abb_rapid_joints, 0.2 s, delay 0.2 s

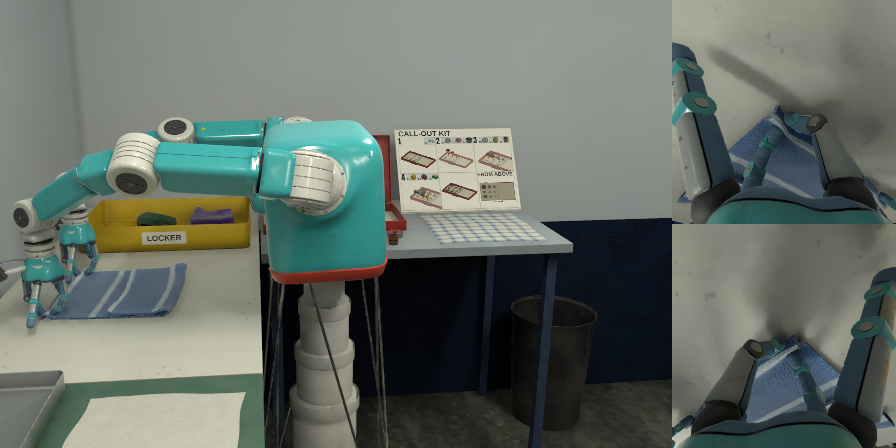R joints 95 22 -106 46 -63 69 38, 597 -121 13, -1 1 -100, -100 1 1, 7, tips 0 -8 124, 96 0 108, 0 13 122, -96 0 108. L joints 102 20 -126 48 -43 62 31, 597 134 13, 0 0 -100, 100 -1 0, 6, tips 0 9 124, 97 0 108, 0 -11 122, -96 0 108. Torso joints 379. Base. Camera 95 1533 573, -8 -96 -26, -100 8 0
T_ROB_R: MoveAbsJ [94.6,21.8,-105.6,45.9,-63.1,69.4,37.6], vmax, fine, tool0;
T_ROB_R: g_MoveTo 6.9;
T_ROB_R: Set_thumb [0.0,-7.5,124.3];
T_ROB_R: Set_index [96.4,0.0,108.5];
T_ROB_R: Set_middle [0.0,12.8,122.1];
T_ROB_R: Set_ring [-96.3,0.0,108.5];
T_ROB_L: MoveAbsJ [101.7,20.2,-125.7,48.0,-42.9,61.9,30.8], vmax, fine, tool0;
T_ROB_L: g_MoveTo 6.4;
T_ROB_L: Set_thumb [0.0,9.3,124.0];
T_ROB_L: Set_index [96.5,0.0,108.3];
T_ROB_L: Set_middle [0.0,-10.5,122.0];
T_ROB_L: Set_ring [-96.1,0.0,108.4];
Set_torso [378.9];
Set_base [0.0,0.0,0.0];

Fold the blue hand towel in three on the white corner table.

T_ROB_R: MoveAbsJ [94.4,21.7,-105.7,46.0,-63.1,69.2,37.7], vmax, fine, tool0;
T_ROB_R: g_MoveTo 0.1;
T_ROB_R: Set_thumb [0.0,7.4,115.6];
T_ROB_R: Set_index [95.3,0.0,109.5];
T_ROB_R: Set_middle [0.0,-1.1,114.2];
T_ROB_R: Set_ring [-95.5,0.0,109.4];
T_ROB_L: MoveAbsJ [101.3,19.9,-125.7,47.5,-42.9,61.9,30.6], vmax, fine, tool0;
T_ROB_L: g_MoveTo 1.2;
T_ROB_L: Set_thumb [0.0,-0.1,123.3];
T_ROB_L: Set_index [96.0,0.0,107.8];
T_ROB_L: Set_middle [0.0,-14.1,123.1];
T_ROB_L: Set_ring [-95.6,0.0,109.1];
Set_base [0.1,0.0,0.0];
